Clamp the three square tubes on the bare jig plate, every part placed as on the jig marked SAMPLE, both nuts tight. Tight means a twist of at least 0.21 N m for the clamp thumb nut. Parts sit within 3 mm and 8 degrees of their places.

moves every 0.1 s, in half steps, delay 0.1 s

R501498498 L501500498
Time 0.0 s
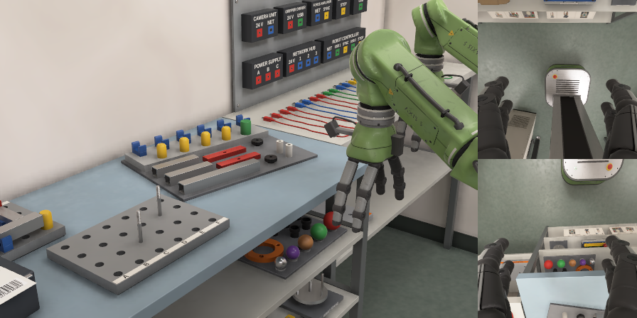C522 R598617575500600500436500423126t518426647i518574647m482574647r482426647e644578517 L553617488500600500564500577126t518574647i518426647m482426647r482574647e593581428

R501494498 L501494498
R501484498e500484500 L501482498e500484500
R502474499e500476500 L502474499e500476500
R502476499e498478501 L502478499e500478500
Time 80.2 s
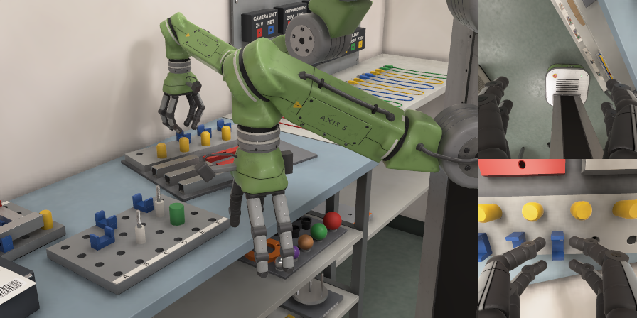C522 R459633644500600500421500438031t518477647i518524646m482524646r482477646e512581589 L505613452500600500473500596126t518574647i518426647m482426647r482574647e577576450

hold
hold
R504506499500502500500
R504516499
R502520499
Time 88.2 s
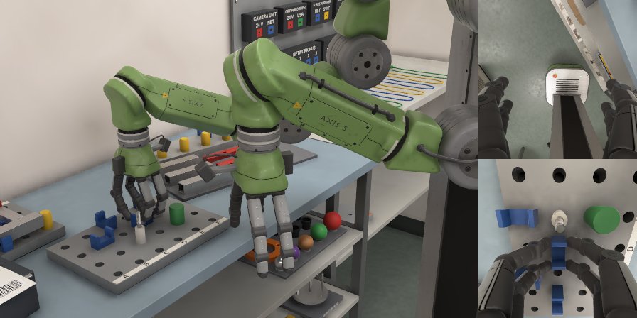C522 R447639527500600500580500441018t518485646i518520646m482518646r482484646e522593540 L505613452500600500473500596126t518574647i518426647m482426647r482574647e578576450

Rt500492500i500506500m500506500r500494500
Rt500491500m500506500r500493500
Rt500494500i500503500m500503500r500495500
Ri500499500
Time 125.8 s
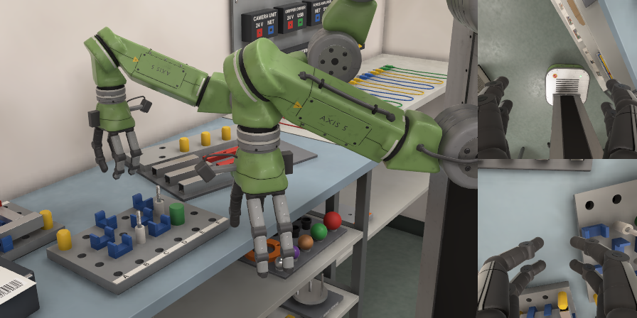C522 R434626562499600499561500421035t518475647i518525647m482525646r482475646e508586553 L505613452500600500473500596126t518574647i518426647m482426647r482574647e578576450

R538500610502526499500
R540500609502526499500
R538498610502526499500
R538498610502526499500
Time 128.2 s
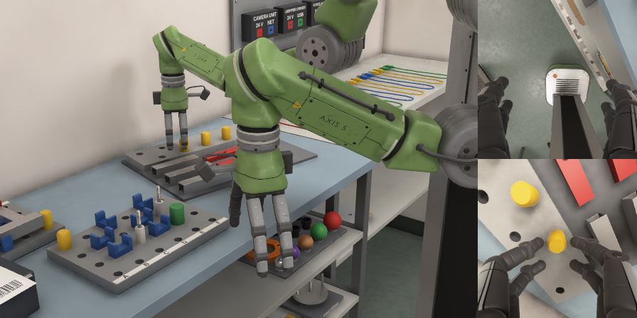C522 R456638626500600500513500401035t518475647i518525647m482525646r482475646e515587578 L505613452500600500473500596126t518574647i518426647m482426647r482574647e577576450

hold
Rt500505500i500494500m500496500r500505500
hold
Rt500505500m500496500
Rt500505500i500495500m500496500r500505500
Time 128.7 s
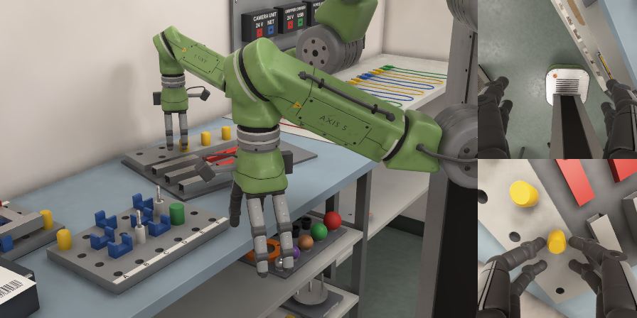C522 R456638626500600500513500401026t518479646i518521647m482522646r482479646e515587578 L505613452500600500473500596126t518574647i518426647m482426647r482574647e577576450

Rt500504500i500496500m500496500r500504500
Rt500499500m500496500r500504500
Rt500506497i500489496m500492497r500508497
Rt500519492i500473487m500477489r500523489
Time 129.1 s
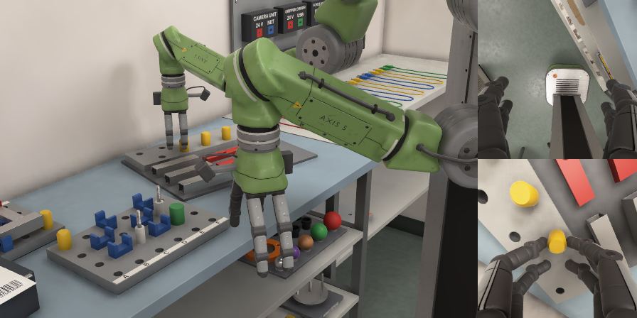C522 R456638626500600500513500401022t518480647i518518647m482517646r482484646e515587578 L505613452500600500473500596126t518574647i518426647m482426647r482574647e577576450

Rt500529486i500462478m500466480r500534480
Rt500528486i500463478m500472483
R502490499t500526487i500464479m500479488r500521488
R502476499t500523489i500467482m500483491r500517490
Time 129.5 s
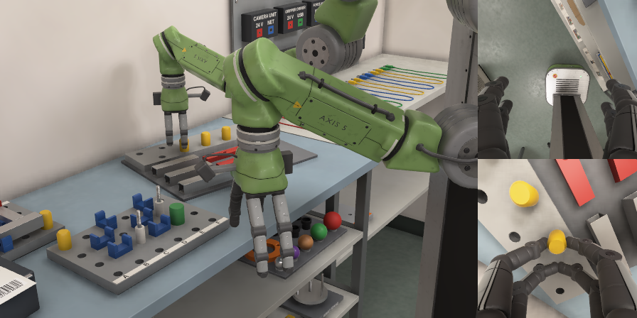C522 R456638626500600500513500401018t518483646i518517646m482505641r482495641e515587578 L505613452500600500473500596126t518574647i518426647m482426647r482574647e577576450

R501458496500498500500t500521491i500469485m500485493r500515493
R498444492t500520492i500471486m500486494r500514494
R492436479500496500500t500519492i500472487m500488494r500512494
R482432463500490500500t500518493i500474488m500489495r500511495
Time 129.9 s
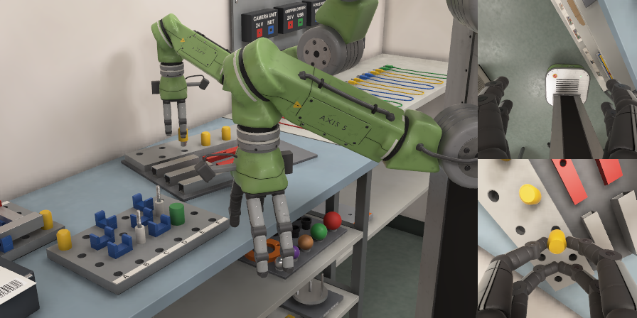C522 R455627625499600500515500401018t518482646i518517646m482506642r482495642e514584578 L505613452500600500473500596126t518574647i518426647m482426647r482574647e577576450

R470436442499484498500t500516494i500477490m500492496r500508496
R459440424499480498500t500514495i500479492m500494498r500506498
R453450409499476498500t500513495i500482493m500496498r500504498
R452460399498474501500t500512496i500483494m500497499r500503499
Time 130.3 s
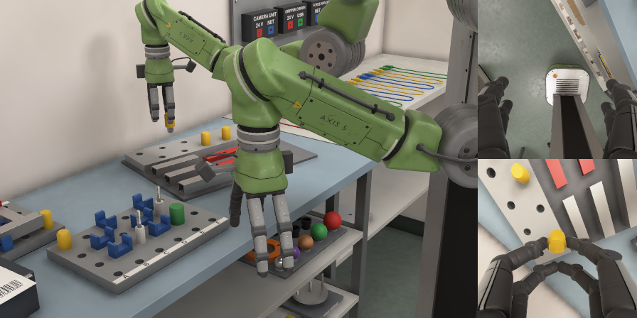C522 R446615609500600501529501404019t518482647i518517647m482507642r482494642e509578572 L505613452500600500473500596126t518574647i518426647m482426647r482574647e577576450

R453468395498472501500t500510497i500485495m500499500r500501500
R456476392500470500500t500509497i500487495m500501500r500499500
R459480389500470500500t500508497i500488496m500502501r500498500
R463484388498470501500t500507498i500491497m500503501r500497501
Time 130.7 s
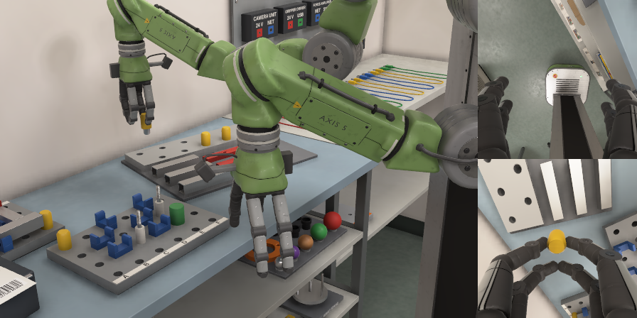C522 R436610586500600501549501413020t518482647i518517647m482508643r482493643e504574563 L505613452500600500473500596126t518574647i518426647m482426647r482574647e577576450

R471488386498470501500t500506498m500504502r500496502
R479490383498470501500m500503501r500497501
R488494381500468500500
R497498381500468500500i500492497
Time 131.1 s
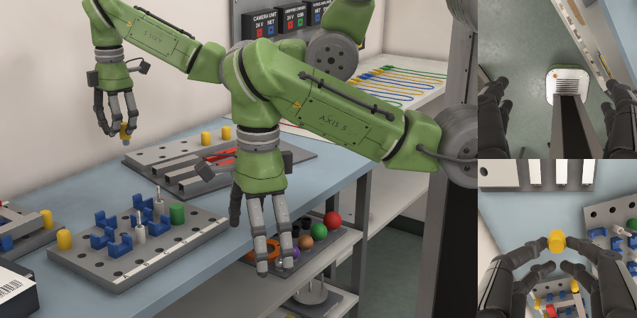C522 R430608562500600501568500426020t518481647i518517647m482511644r482490644e502572552 L505613452500600500473500596126t518574647i518426647m482426647r482574647e578576450

R504498379498468501500t500508497i500491497m500499500r500501500
R513500380498470501500t500509497i500488496m500497499r500503499
R522504384498470501500t500510496i500487495m500496498r500504498
R529506384498470501500
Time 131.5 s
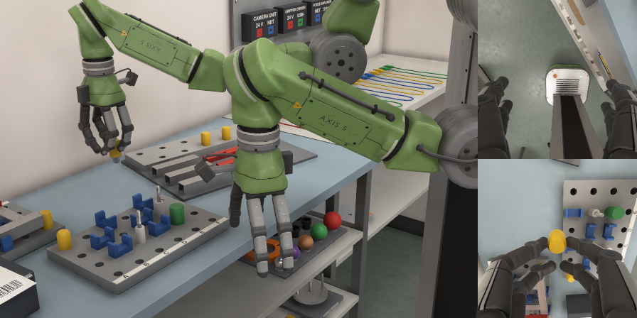C522 R432609536500600500583500444020t518482647i518518647m482509644r482492643e504573541 L505613452500600500473500596126t518574647i518426647m482426647r482574647e578576450

R534510387500470500500t500509497i500488496m500499500r500501500
R540514390500470500500i500487495
R545520392498470499500t500510497i500486495m500498500r500502500
R548526394498472499500t500509496m500499499r500501499
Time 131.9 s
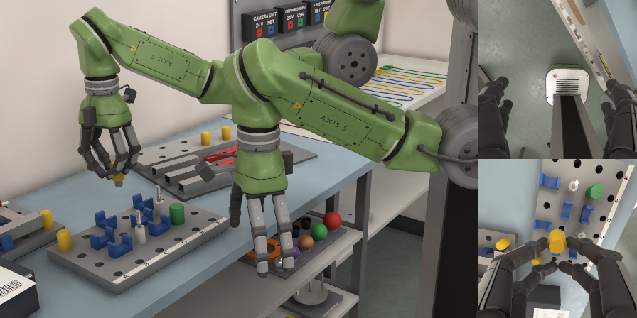C522 R439612512500600501593500464020t518482647i518518647m482508643r482493643e509576532 L505613452500600500473500596126t518574647i518426647m482426647r482574647e578576450

R547536400498474501500t500508497i500488496m500501500r500499500
R546546409500476500500t500506498i500491497m500504501r500496501
R540554425500480500500t500507498i500490497m500503501r500497501
R528560445498486501500t500509497i500487496m500499500r500501500
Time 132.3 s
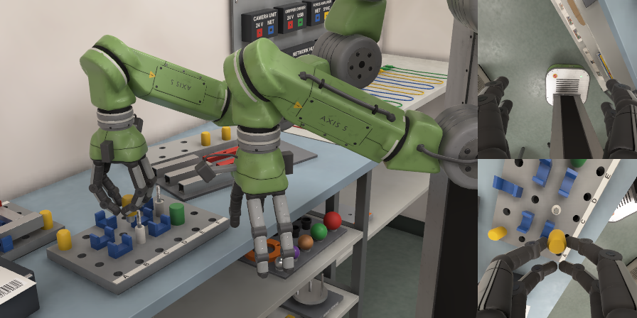C522 R448622492500600501598500481020t518482647i518518647m482510644r482491643e514583524 L505613452500600500473500596126t518574647i518426647m482426647r482574647e578576450

R518558468498492501500t500511496i500486495m500496499r500504499
R510548485498496501500m500496498
R505534496t500510496m500498499r500502499
Rt500508497i500488496m500501500r500499500
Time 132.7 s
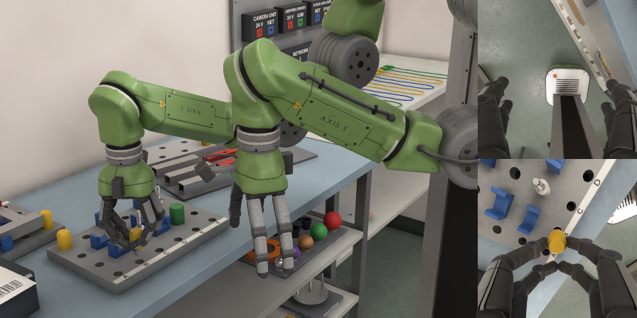C522 R451633487500600501599500485020t518482647i518518647m482508643r482493643e516589523 L505613452500600500473500596126t518574647i518426647m482426647r482574647e578576450

Rt500507498i500490497m500503501r500497501
R502498501
hold
Rt500507497
hold
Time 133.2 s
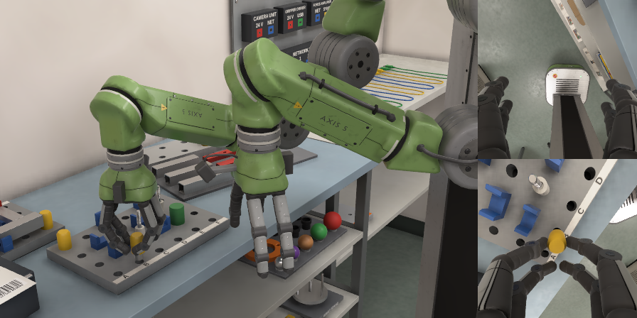C522 R451633487500600500599500485020t518482647i518518647m482510644r482491644e516589524 L505613452500600500473500596126t518574647i518426647m482426647r482574647e578576450

R501498504
Rt500508497i500488495m500498499r500502499
Rt500511496i500484494m500495498r500505498
Rt500512495i500482493m500493497r500507497
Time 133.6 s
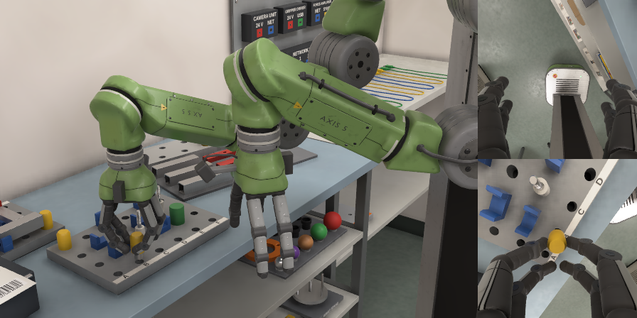C522 R451633487500600500599500485020t518482647i518518647m482510643r482491643e516589524 L505613452500600500473500596126t518574647i518426647m482426647r482574647e578576450

Rt500513495
Rt500512496i500483494m500497499r500503499
R502502501t500511496i500484494
R502506501
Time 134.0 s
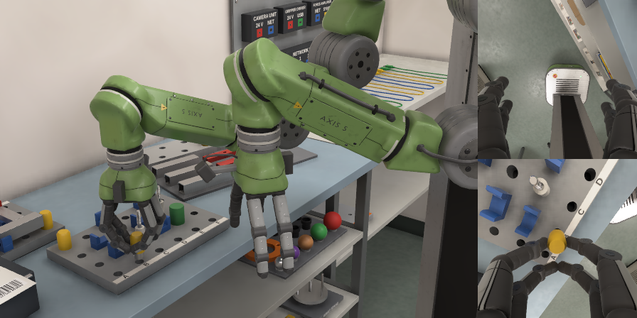C522 R451633487500600500599500485019t518482646i518518647m482507642r482494642e516589524 L505613452500600500473500596126t518574647i518426647m482426647r482574647e578576450

R502510501t500510497i500485495m500499500r500501500
R502510499t500509497i500487495m500500501r500499500
R502518499m500501500
R502524501t500508497i500489496m500502500r500498500
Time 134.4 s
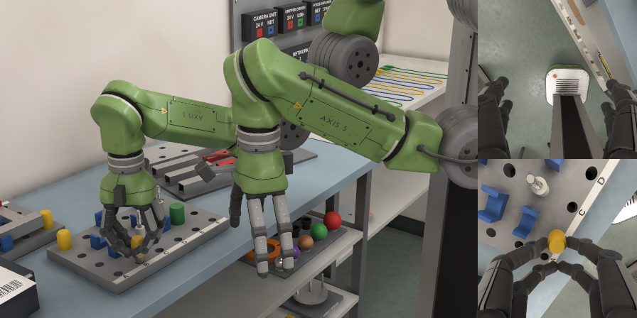C522 R451636487500600500599500485020t518482647i518518647m482508643r482493643e517591524 L505613452500600500473500596126t518574647i518426647m482426647r482574647e578576450

R502516501t500507498i500491497m500503501r500497501
Ri500490497
Rt500509497i500487496m500499500r500501500
Ri500486495m500497499r500503499
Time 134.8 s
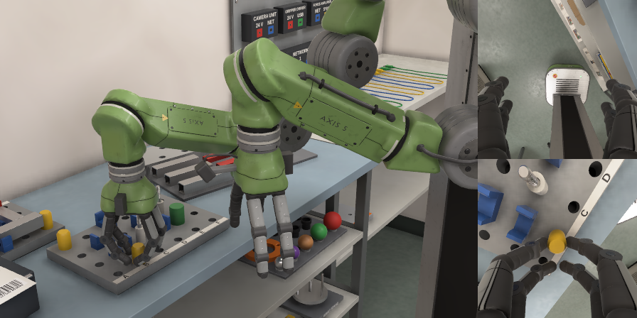C522 R451639487500600500599500485020t518482647i518518647m482508643r482492643e517591524 L505613452500600500473500596126t518574647i518426647m482426647r482574647e578576450

Rt500507497i500490496m500498499r500502499
Rt500502499i500497499m500501500r500499500
Rt500499500i500501500m500503501r500497501
Rt500499500i500501500m500504501r500496501
Rt500498500i500502500m500504501r500496501
Rt500498500i500503500m500504500r500496500
Rt500494500i500505500m500508501r500492501
